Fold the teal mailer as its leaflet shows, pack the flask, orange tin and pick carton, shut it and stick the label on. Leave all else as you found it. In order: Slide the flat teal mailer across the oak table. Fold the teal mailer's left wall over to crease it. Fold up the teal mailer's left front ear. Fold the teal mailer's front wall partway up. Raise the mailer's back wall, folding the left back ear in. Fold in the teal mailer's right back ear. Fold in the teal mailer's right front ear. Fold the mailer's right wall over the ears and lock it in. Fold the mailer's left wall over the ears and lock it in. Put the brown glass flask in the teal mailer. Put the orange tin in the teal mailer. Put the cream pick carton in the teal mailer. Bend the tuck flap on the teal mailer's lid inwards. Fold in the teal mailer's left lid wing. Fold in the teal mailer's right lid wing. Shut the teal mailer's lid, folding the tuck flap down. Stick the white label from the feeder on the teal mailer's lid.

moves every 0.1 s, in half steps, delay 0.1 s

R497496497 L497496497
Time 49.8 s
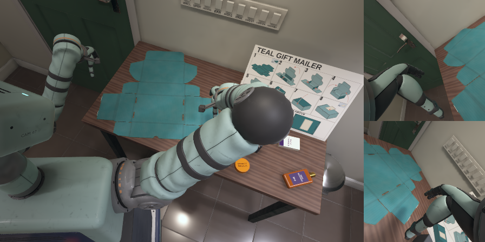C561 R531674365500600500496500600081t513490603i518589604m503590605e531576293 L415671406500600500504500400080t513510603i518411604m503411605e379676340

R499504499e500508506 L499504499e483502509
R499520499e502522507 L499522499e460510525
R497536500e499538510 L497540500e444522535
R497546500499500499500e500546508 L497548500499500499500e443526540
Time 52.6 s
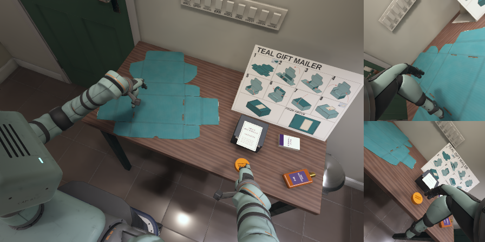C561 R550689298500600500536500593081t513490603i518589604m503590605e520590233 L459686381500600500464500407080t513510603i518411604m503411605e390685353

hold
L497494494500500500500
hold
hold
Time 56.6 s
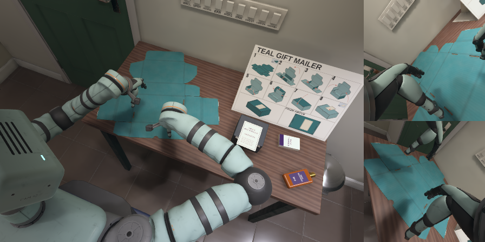C561 R493693357501599489489511599081t513490603i518589604m503590605e544642283 L455688384500600499466499406080t513510603i518411604m503411605e385687353

R563524574 L427540541494490500500
R563524574 L429538540494490500500
R564522572 L429538540496490502500
R564524572 L429540540494490503500
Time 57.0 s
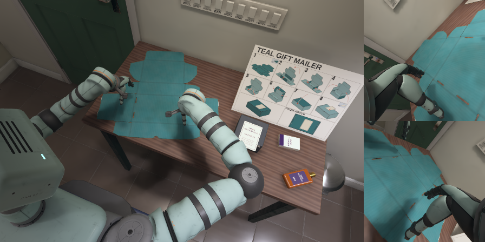C561 R507699373500599488489511599081t513490603i518589604m503590605e541648289 L440698394499600495473495404080t513510603i518411604m503411605e371692353

R564524572 L430538538494488503500
R564524575 L432538540496488502500
R563522574 L436536538496490502500
R555520564 L458522524
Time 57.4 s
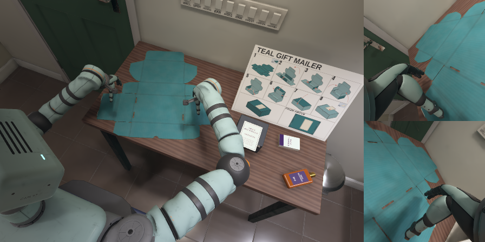C561 R520704387500599488489512599081t513490603i518589604m503590605e535653297 L427706401499600491481491402080t513510603i518411604m503411605e363693352

R549516555
R541512544
R519508521
hold
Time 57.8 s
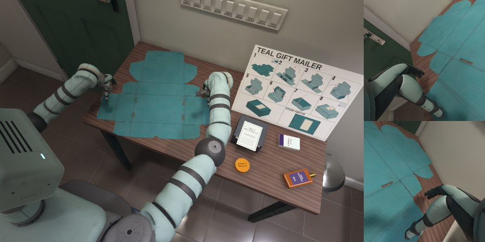C561 R531708400500599489489511599081t513490603i518589604m503590605e520656311 L421709405498599490483490402080t513510603i518411604m503411605e359694351

hold
hold
hold
hold
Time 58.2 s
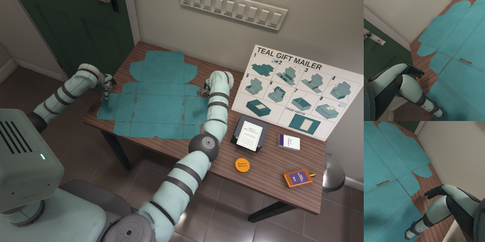C561 R532709401501599489489511599081t513490603i518589604m503590605e517656312 L421709405498599490483490402080t513510603i518411604m503411605e359694351

R498494493 L498494496
R497494492
hold
hold
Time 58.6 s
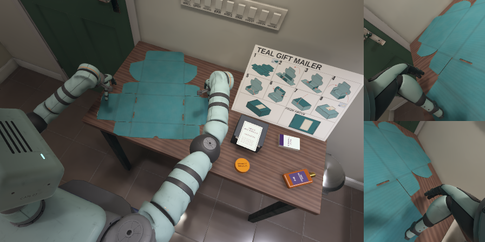C561 R532709401501599489489511599081t513490603i518589604m503590605e518656312 L421708404498599490483490402080t513510603i518411604m503411605e359694351

R494524492 L501520496
R491548489501500499500 L506542494499500499500
R494548489 L506538494
R496532490 L503526494
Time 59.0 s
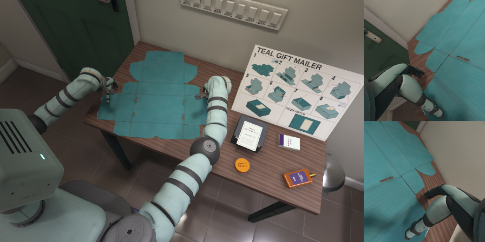C561 R531716400502599490489511599081t513490603i518589604m503590605e519659311 L422715404498599489483489402080t513510603i518411604m503411605e359696350

R496514493 L501518496
R497508492 L501516496
L501512499
L500510500
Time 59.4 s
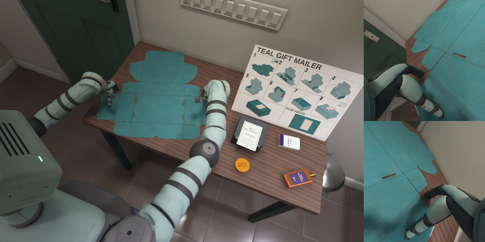C561 R531718399502600491490509599081t513490603i518589604m502591604e518662310 L423718403499600491483491402080t513510603i518411604m503410604e359697348

hold
Rm502498502
L500508500
R491502492 L506504494
R486498486 L511500488m501500502
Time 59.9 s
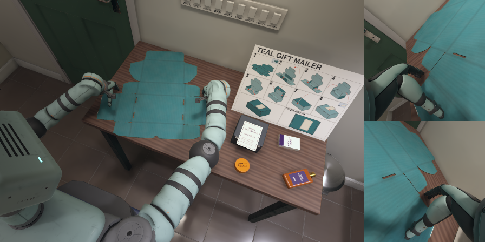C561 R531718399502600492490508599081t513490603i518589604m503591605e520662310 L423718403499600491483491402080t513510603i518411604m503410604e359698348

R483498481m502497501 L515498484m502501502
R482498475m502496501e526494478 L514498480
R479498458497504500500e543490464 L501500476497506500500m503504502
R476498438497510500500m502495501e554488449 L485500472497510500500
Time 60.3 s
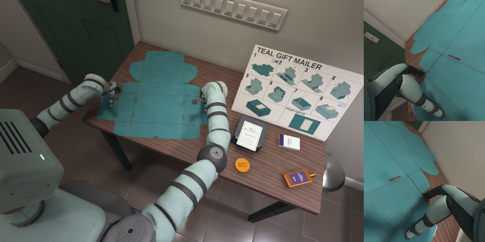C561 R528718397502600491490509599081t513490603i518589604m503592605e525661305 L425718401499600491483491402080t513510603i518411604m503407605e360698348

R476498430497510503500e551486446 L478500471497512500500m502507501
R473500430497510503500 L477500472496512502500m500508501
R473500433497512500500m500497500 L478500474496512502500m500507501
R474500434497512500500 L480500475497512500500m499506501
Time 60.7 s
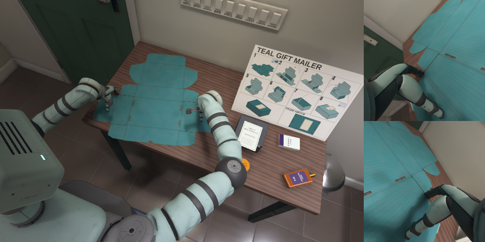C561 R522718382501600491498509600081t513490603i518589604m505589606e539657291 L421718395497600491474490404080t513510603i518410604m505410605e354700345

R473500433496510502500m499497500 L480500475497512500500
R473500433496510502500m499498500 L480502475497510500500m499504500
R473500433497512500500 L480502475497510500500m499504500
R473500433499512501500 L481500474497512500500m499504500
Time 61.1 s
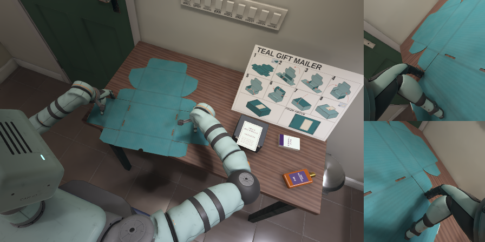C561 R517718370500600491506509599081t513490603i518589604m504589605e543655283 L418718390497600491467490406080t513510603i518411604m505411605e349701343

R473500436499512501500m499499500 L481500474499512501500m499504501
R472498437497512500500 L481500474499512501500m499503501
R470498436497510500500 L481500474499512501500i500501500m499502501
R470500436497510500500m500499501 L481500474497512500500
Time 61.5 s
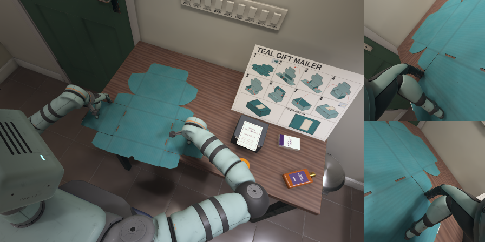C561 R510718354499600491516509598081t513490603i518589604m503589605e547653274 L413718384496600491458490410080t513511603i518411604m503412605e342702340

R470500436497512500500m500500501 L482500475497512500500
R473494441497510500500 L484496476499510501500m500502500
R484476462499506501500i501499501 L490476485499506501500
R494458486i500499500m500499500 L496458493m500499500
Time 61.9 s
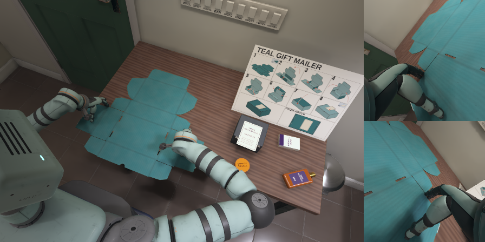C561 R505717342498600491523509597081t513490603i518589604m503589606e549651269 L410717380495600491451490413080t513511603i518411604m503413606e338701338

R499466499 L499466499i500499500m500498500
R499486499497500500500m500501499 Lm500497500
Ri500503499 L499496499
hold
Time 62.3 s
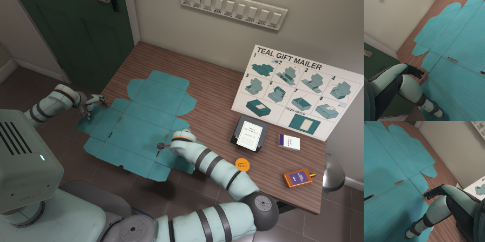C561 R504712341498600490524510597081t513490603i518585605m503589606e549649269 L410712379495599491451490414080t513511603i518410604m503411606e338699341

hold
hold
R500498500
R500498503
hold
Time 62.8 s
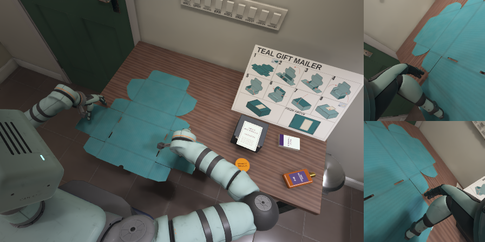C561 R505712341498599490524510597081t513490603i518588605m503590605e549649269 L410712379495599491451489414080t513511603i518410604m503410606e338699341

hold
hold
B496500500
B484500499
